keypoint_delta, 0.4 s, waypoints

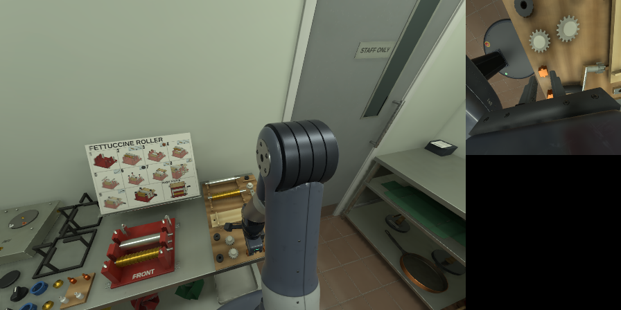R 67 689 317, 0 100 -1, -21 1 98, 28. Base. Camera 749, 0 59 81, 100 0 0

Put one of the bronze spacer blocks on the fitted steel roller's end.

R499518499500500501500500501 B500500500
